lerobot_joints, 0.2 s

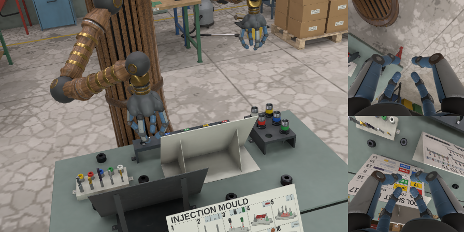R joints 86 54 -75 114 60 -115 -9, 526 -531 1156, 0 1 -100, 90 43 0, 40, tips 0 -30 179, 30 0 179, 0 30 179, -30 0 179. L joints 91 65 -93 133 69 -105 -4, 451 416 1156, 0 1 -100, -71 70 0, 49, tips 0 35 179, 34 0 179, 0 -34 179, -35 0 179. Torso joints 559. Base. Camera 1315 -1255 1884, -57 63 -53, 78 62 -10
{"right_j1.pos": 85.9, "right_j2.pos": 53.8, "right_j3.pos": -75.1, "right_j4.pos": 114.1, "right_j5.pos": 59.9, "right_j6.pos": -115.1, "right_j7.pos": -8.9, "right_grip.pos": 20, "right_thumb_x.pos": 0.0, "right_thumb_y.pos": -29.7, "right_thumb_z.pos": 179.0, "right_index_x.pos": 29.7, "right_index_y.pos": 0.0, "right_index_z.pos": 179.0, "right_middle_x.pos": 0.0, "right_middle_y.pos": 29.6, "right_middle_z.pos": 179.0, "right_ring_x.pos": -29.6, "right_ring_y.pos": 0.0, "right_ring_z.pos": 179.0, "left_j1.pos": 90.9, "left_j2.pos": 65.0, "left_j3.pos": -92.8, "left_j4.pos": 133.3, "left_j5.pos": 69.1, "left_j6.pos": -104.8, "left_j7.pos": -4.3, "left_grip.pos": 25, "left_thumb_x.pos": 0.0, "left_thumb_y.pos": 34.6, "left_thumb_z.pos": 178.6, "left_index_x.pos": 34.4, "left_index_y.pos": 0.0, "left_index_z.pos": 178.9, "left_middle_x.pos": 0.0, "left_middle_y.pos": -34.4, "left_middle_z.pos": 178.9, "left_ring_x.pos": -34.6, "left_ring_y.pos": 0.0, "left_ring_z.pos": 178.9, "t1.pos": 559.5, "forward.pos": 0.0, "left.pos": 0.0, "turn_left.pos": 0.0}

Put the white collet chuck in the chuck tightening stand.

{"right_j1.pos": 86.0, "right_j2.pos": 53.7, "right_j3.pos": -75.1, "right_j4.pos": 114.0, "right_j5.pos": 59.9, "right_j6.pos": -115.1, "right_j7.pos": -8.9, "right_grip.pos": 21, "right_thumb_x.pos": 0.0, "right_thumb_y.pos": -29.4, "right_thumb_z.pos": 178.3, "right_index_x.pos": 30.1, "right_index_y.pos": 0.0, "right_index_z.pos": 179.2, "right_middle_x.pos": 0.0, "right_middle_y.pos": 30.1, "right_middle_z.pos": 179.2, "right_ring_x.pos": -30.1, "right_ring_y.pos": 0.0, "right_ring_z.pos": 179.2, "left_j1.pos": 90.8, "left_j2.pos": 65.1, "left_j3.pos": -92.8, "left_j4.pos": 133.2, "left_j5.pos": 69.1, "left_j6.pos": -104.8, "left_j7.pos": -4.3, "left_grip.pos": 25, "left_thumb_x.pos": 0.0, "left_thumb_y.pos": 34.6, "left_thumb_z.pos": 178.7, "left_index_x.pos": 34.7, "left_index_y.pos": 0.0, "left_index_z.pos": 179.0, "left_middle_x.pos": 0.0, "left_middle_y.pos": -34.7, "left_middle_z.pos": 179.0, "left_ring_x.pos": -34.9, "left_ring_y.pos": 0.0, "left_ring_z.pos": 179.1, "t1.pos": 559.5, "forward.pos": 8.0, "left.pos": 10.8, "turn_left.pos": -5.3}
